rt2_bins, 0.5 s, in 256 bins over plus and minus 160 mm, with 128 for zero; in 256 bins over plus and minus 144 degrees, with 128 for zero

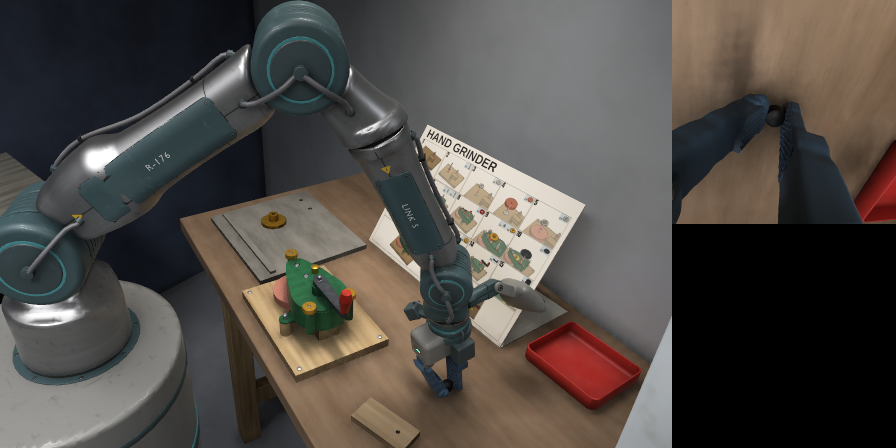R 440 -414 15, 17 -8 -98, 90 -40 18, 16. Base. Camera -213 -674 759, 66 52 -54, 62 -78 1

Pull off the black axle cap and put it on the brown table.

0 128 129 128 128 128 128 177 128 128 128
